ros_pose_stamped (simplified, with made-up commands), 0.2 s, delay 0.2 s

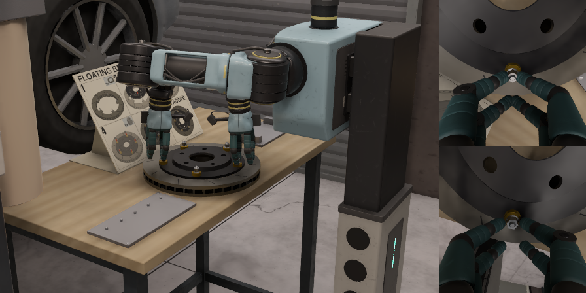R 277 -25 913, -9 -4 -99, 39 -92 0, 18, tips 19 -17 131, 19 17 131, -19 17 131, -19 -17 131. L 489 91 915, 7 7 -99, -71 71 0, 6, tips 18 11 130, 19 -12 130, -19 -6 128, -19 4 128. Base. Camera -565 1375 1546, 52 -78 -35, -84 -55 0
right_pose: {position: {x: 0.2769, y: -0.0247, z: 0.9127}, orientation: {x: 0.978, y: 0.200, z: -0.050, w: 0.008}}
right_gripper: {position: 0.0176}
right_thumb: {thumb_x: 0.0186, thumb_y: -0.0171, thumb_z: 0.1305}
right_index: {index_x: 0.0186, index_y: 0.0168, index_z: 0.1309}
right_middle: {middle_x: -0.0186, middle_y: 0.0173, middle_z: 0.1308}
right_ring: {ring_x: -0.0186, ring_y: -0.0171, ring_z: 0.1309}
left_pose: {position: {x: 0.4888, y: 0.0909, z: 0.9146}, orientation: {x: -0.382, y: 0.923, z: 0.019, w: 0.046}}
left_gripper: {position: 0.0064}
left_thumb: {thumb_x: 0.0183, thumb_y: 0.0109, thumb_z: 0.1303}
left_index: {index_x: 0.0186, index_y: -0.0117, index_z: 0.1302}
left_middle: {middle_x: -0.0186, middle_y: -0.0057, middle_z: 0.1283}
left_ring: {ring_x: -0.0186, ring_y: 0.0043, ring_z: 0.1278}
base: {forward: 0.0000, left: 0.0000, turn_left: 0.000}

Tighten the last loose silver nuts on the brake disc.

right_pose: {position: {x: 0.2909, y: -0.0356, z: 0.9132}, orientation: {x: 0.765, y: 0.642, z: -0.038, w: 0.032}}
right_gripper: {position: 0.0177}
right_thumb: {thumb_x: 0.0186, thumb_y: -0.0165, thumb_z: 0.1305}
right_index: {index_x: 0.0186, index_y: 0.0166, index_z: 0.1309}
right_middle: {middle_x: -0.0186, middle_y: 0.0166, middle_z: 0.1306}
right_ring: {ring_x: -0.0186, ring_y: -0.0175, ring_z: 0.1310}
left_pose: {position: {x: 0.4938, y: 0.0750, z: 0.9150}, orientation: {x: 0.101, y: 0.994, z: -0.005, w: 0.050}}
left_gripper: {position: 0.0000}
left_thumb: {thumb_x: 0.0182, thumb_y: -0.0095, thumb_z: 0.1193}
left_index: {index_x: 0.0186, index_y: 0.0177, index_z: 0.1118}
left_middle: {middle_x: -0.0186, middle_y: 0.0177, middle_z: 0.1128}
left_ring: {ring_x: -0.0186, ring_y: -0.0192, ring_z: 0.1124}
base: {forward: -0.0001, left: -0.0001, turn_left: 0.000}
